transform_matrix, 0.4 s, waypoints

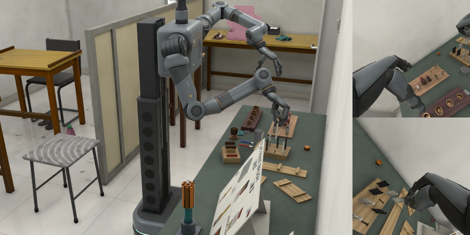R 557 -208 169, -7 -41 -91, 98 -18 0, 0, tips 23 40 123, 24 55 122, 6 44 75, -13 40 67. L 472 192 284, -3 -16 -99, -98 18 0, 96, tips 17 13 122, 29 -106 123, 6 -107 125, -18 -107 121. Base. Camera 583 -1856 885, -27 88 -39, 96 29 -1
right matrix: 0.165 0.983 -0.074 0.557 0.892 -0.181 -0.414 -0.208 -0.421 0.002 -0.907 0.169; gripper: 0.000; thumb: 0.023 0.040 0.123; index: 0.024 0.055 0.122; middle: 0.006 0.044 0.075; ring: -0.013 0.040 0.067
left matrix: -0.174 -0.984 -0.026 0.472 -0.972 0.176 -0.159 0.192 0.161 -0.002 -0.987 0.284; gripper: 0.096; thumb: 0.017 0.013 0.122; index: 0.029 -0.106 0.123; middle: 0.006 -0.107 0.125; ring: -0.018 -0.107 0.121
base: 0.000 0.000 0.000

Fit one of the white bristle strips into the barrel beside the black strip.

right matrix: 0.306 0.947 -0.096 0.514 0.863 -0.319 -0.392 -0.334 -0.402 0.037 -0.915 0.200; thumb: 0.023 0.046 0.121; index: 0.024 0.050 0.121; middle: 0.006 0.044 0.076; ring: -0.013 0.040 0.068
left matrix: -0.174 -0.984 -0.026 0.472 -0.972 0.176 -0.158 0.193 0.161 -0.002 -0.987 0.284
